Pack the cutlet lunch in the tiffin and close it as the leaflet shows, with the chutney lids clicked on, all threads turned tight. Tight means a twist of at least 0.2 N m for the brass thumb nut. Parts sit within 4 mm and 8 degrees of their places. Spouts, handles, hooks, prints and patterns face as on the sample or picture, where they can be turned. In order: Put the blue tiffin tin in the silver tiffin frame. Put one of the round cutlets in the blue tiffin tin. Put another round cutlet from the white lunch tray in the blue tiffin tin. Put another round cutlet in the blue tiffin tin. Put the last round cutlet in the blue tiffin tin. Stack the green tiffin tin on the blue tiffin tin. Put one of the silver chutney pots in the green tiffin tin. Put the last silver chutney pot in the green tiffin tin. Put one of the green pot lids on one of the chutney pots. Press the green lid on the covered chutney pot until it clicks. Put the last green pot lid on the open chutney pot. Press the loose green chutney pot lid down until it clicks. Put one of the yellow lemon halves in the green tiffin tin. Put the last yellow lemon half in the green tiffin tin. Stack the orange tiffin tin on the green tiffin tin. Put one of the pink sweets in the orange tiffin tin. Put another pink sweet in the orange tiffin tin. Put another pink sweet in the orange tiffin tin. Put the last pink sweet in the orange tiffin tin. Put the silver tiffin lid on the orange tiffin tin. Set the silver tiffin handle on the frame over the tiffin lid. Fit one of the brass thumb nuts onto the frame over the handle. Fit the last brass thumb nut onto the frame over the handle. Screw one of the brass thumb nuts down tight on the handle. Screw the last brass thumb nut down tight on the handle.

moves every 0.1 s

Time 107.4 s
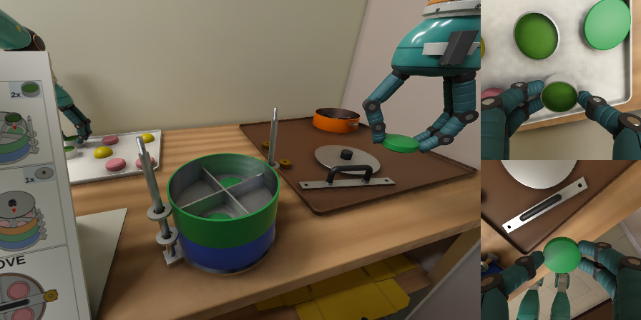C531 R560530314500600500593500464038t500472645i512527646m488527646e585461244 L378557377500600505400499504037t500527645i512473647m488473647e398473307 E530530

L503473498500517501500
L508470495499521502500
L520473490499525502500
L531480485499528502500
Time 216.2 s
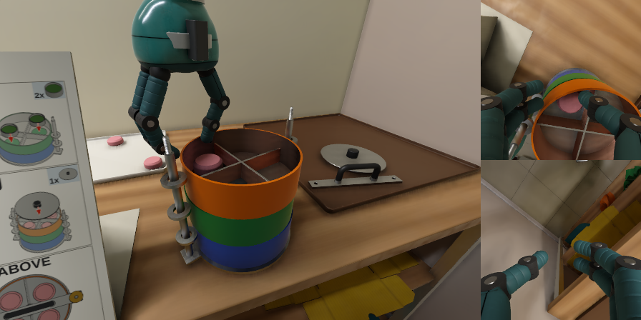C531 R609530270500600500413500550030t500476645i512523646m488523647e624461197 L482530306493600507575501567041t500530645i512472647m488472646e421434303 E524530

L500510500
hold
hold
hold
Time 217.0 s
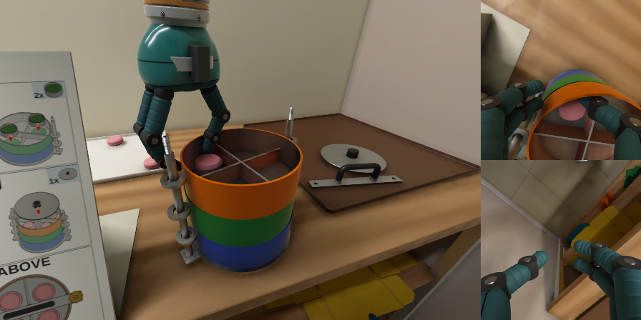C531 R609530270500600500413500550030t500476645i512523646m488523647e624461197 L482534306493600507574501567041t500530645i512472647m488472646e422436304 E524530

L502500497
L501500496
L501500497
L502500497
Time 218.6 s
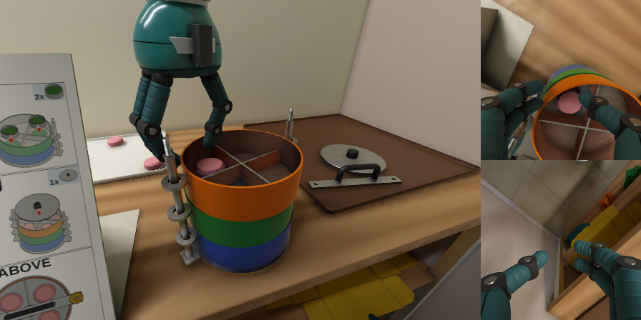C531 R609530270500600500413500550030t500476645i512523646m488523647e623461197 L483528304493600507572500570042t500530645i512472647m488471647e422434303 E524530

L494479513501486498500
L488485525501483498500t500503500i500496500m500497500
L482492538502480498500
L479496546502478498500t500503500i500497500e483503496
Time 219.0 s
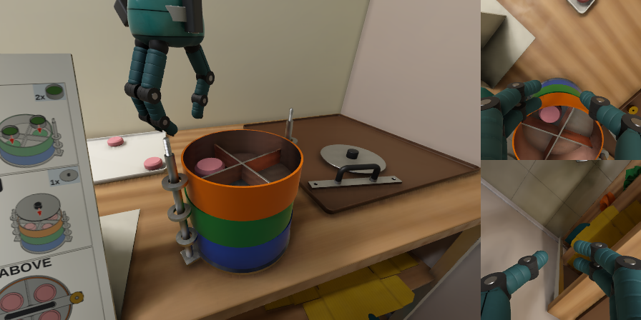C531 R609530270500600500413500550030t500476645i512523646m488523647e623461197 L478523316494600507551496586046t500532645i512469647m488469647e415433300 E524530

L475498548502477497500e484504496
L473498548502478497500
L469499545502478497500
L466499543502477497500
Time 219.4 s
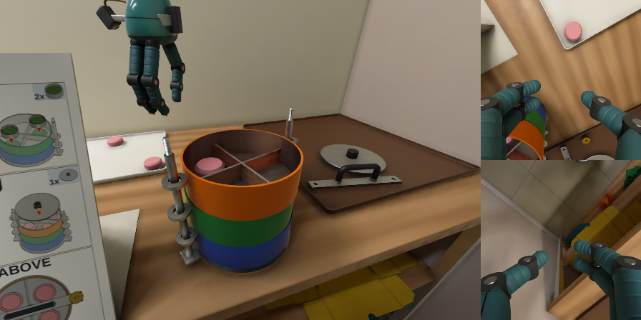C531 R609530270500600500413500550030t500476645i512523646m488523647e623461197 L465522337496600508518493598048t500533645i512468647m488468647e408435299 E524530

L464499540502477497500
L462499537502477497500
L459498535502477497500e487504495
L457499533502478497500e488504495
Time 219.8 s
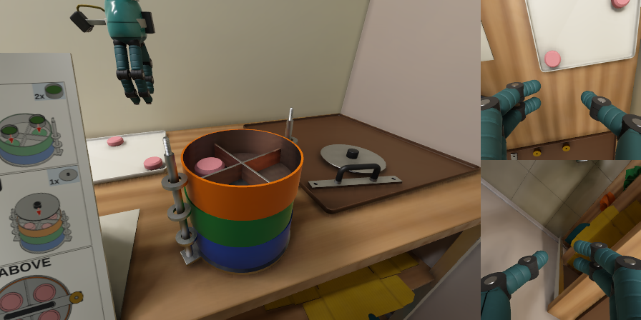C531 R609530270500600500413500550030t500476645i512523646m488523647e623461197 L449522353498600509484491598048t500533645i512468647m488468647e401438297 E524530

L456499531502478497500e489505496
L455499530501478497500
L455499530501478497500
L454499530502478497500
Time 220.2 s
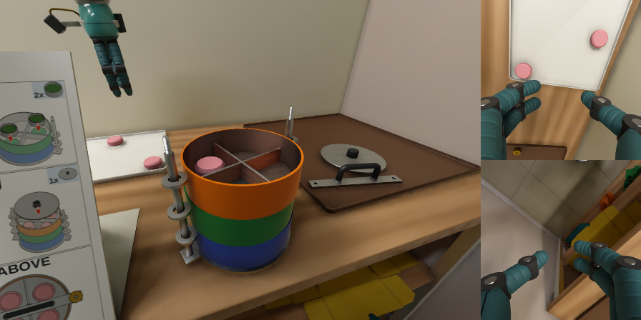C531 R609530270500600500413500550030t500476645i512523646m488523647e624461197 L429521366500599510452491587048t500533645i512468647m488468647e398441296 E524530

L454500529502478497500
L455502528501477497500
L459511527501475496500
L465522524501474496500
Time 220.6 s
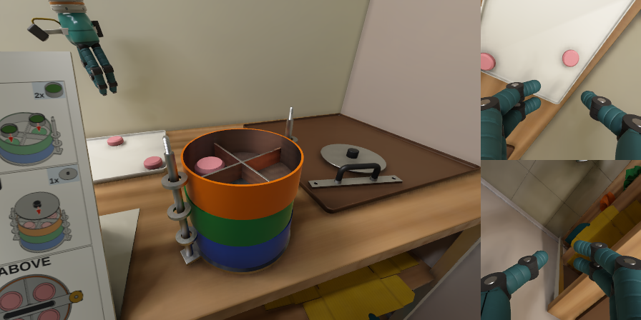C531 R609530270500600500413500550030t500476645i512523646m488523647e624461197 L411524378501599511424494564048t500533645i512468647m488468647e399447299 E524530

L475532517501475496500
L485539510501477496500
L492543505501479497500
L497543502501481497500
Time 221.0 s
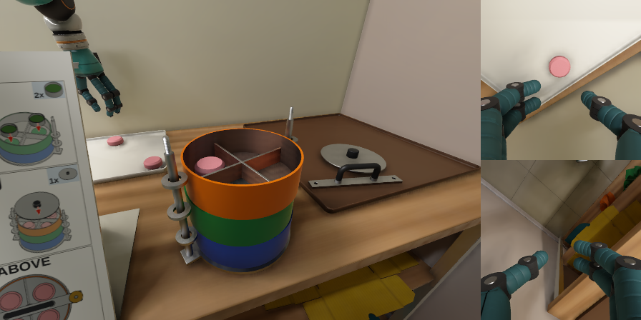C531 R609530270500600500413500550030t500476645i512523646m488523647e624461197 L405541382503599513406498535048t500533645i512468647m488468647e402459303 E524530

L500535501501486497500
L500525500501490498500
L500512500
L501504500500498500500
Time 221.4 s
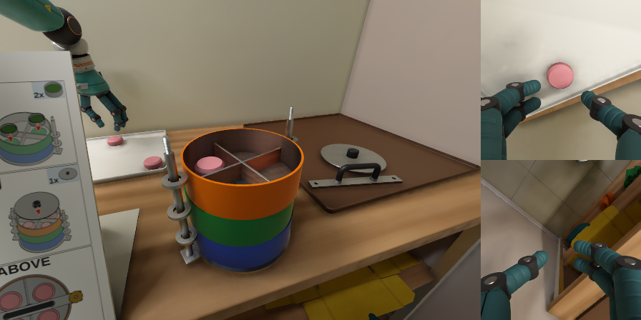C531 R609530270500600500413500550030t500476645i512523646m488523647e624461197 L405550382503599514403500523048t500533645i512468647m488468647e403465304 E524530

hold
hold
L499503499499505500500
L499507498498509501500
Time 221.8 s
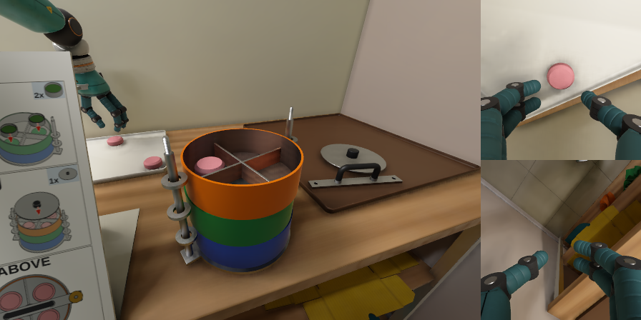C531 R609530270500600500413500550030t500476645i512523646m488523647e624461197 L405551382504599513404500527048t500533645i512468647m488468647e404466305 E524530

L500512498498511501500
L500514499498511501500
L500516499498508501500
L500516500
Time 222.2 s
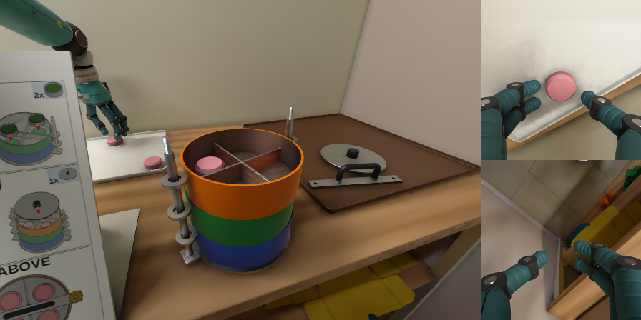C531 R609530270500600500413500550030t500476645i512523646m488523647e624461197 L405558381504600509408500540048t500533645i512468647m488468647e407472306 E524530

L500515500500501500500
L500512500
L500506500
L500502500
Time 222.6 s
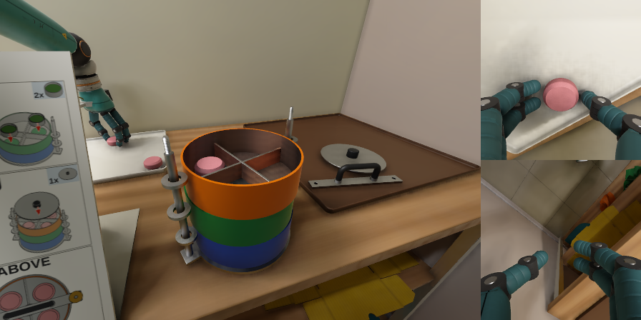C531 R609530270500600500413500550030t500476645i512523646m488523647e624461197 L405562381504599509408500540048t500533645i512468647m488468647e409477306 E524530

hold
Lt500496500i500504500m500504500
Lt500495500i500505500m500505500
Lt500495500i500505500
Lt500495500i500505500m500505500
Lt500495500i500505500m500505500
Lt500501500i500501500m500501500
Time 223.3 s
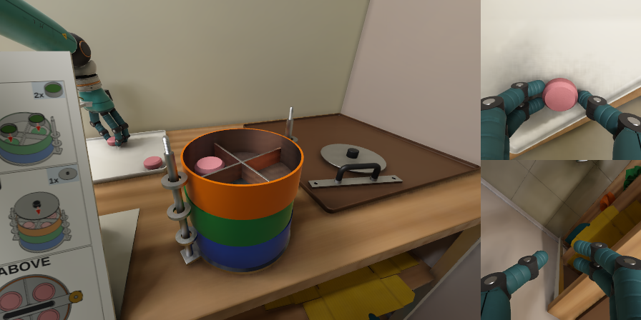C531 R609530270500600500413500550030t500476645i512523646m488523647e624461197 L405562381504599509408500540037t500528646i512474647m488474647e409477306 E524530

Lt500497499i500503499m500502499
Lt500493498i500505499m500504499
Lt500490497i500506498m500506498
Li500506498
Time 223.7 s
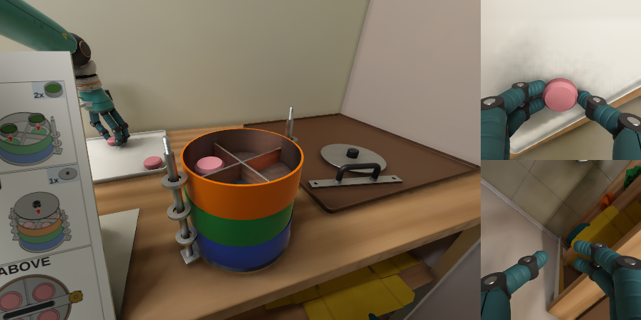C531 R609530270500600500413500550030t500476645i512523646m488523647e624461197 L405562381504599509408500540036t500527645i512474647m488474646e409477306 E524530

L500501500t500491498i500507498m500507499
hold
hold
L500491500500504501500
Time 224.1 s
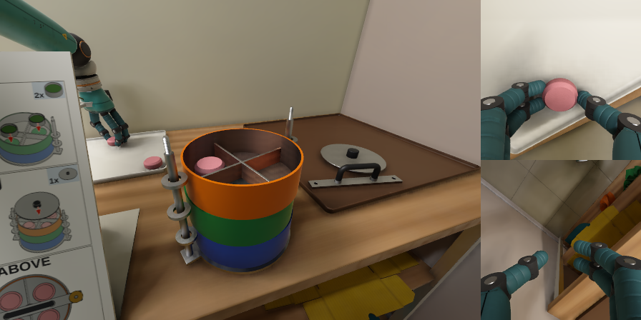C531 R609530270500600500413500550030t500476645i512523646m488523647e624461197 L405562381504599509409500540035t500527645i512474646m488474647e409477306 E524530

L500480500500510501500
L500467500500516502500
L501459500500520503500e494469497
L500452500500523504500e495467496
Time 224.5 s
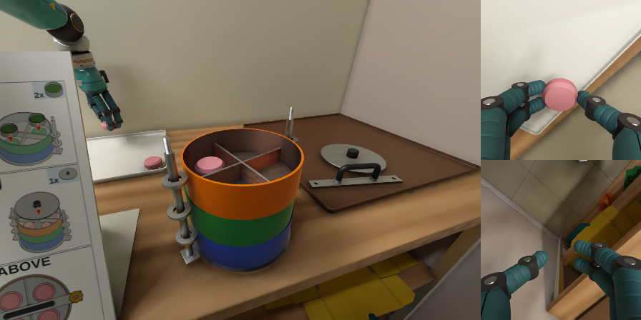C531 R609530270500600500413500550030t500476645i512523646m488523647e624461197 L405547382503600509422497562035t500527645i512474646m488474647e406467305 E524530

L501449498500526504500
L507450495500528504500
L514456491499530504500
L523466485499530504500
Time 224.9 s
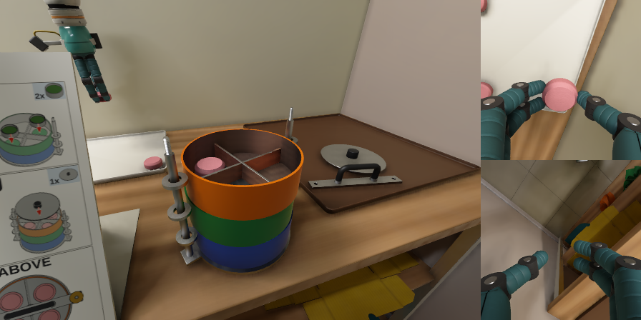C531 R609530270500600500413500550030t500476645i512523646m488523647e624461197 L409526379500600508455493589035t500527645i512474646m488474647e402453302 E524530

L532476479499530504500
L539487475499529504500
L543494472499528503500
L545498471499527503500
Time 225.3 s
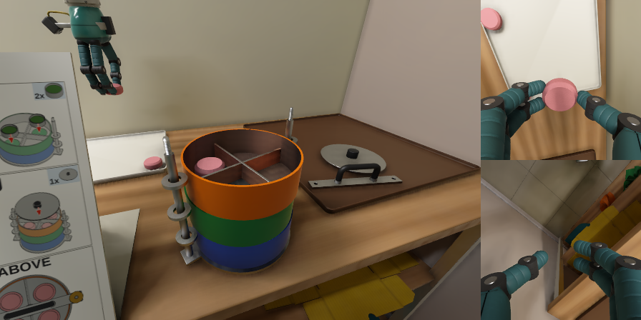C531 R609530270500600500413500550030t500476645i512523646m488523647e623461197 L426521367498600508497492600035t500527645i512474646m488474647e397445297 E524530

L546499470498526503500e503489498
L546500470498526503500e507489500
L546500471498527503500e509492502
L546500471498526503500e512493504
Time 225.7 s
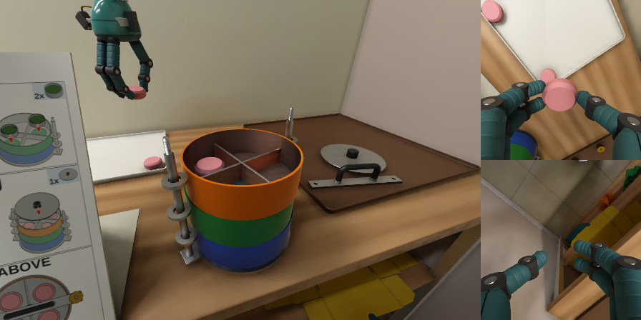C531 R609530270500600500413500550030t500476645i512523646m488523647e623461197 L446521354496600507537495593035t500527645i512474646m488474647e400440297 E524530

L545500470498526503500e515494506
L544500469498527502500e516494506
L543499467497527502500
L541499465497527503500
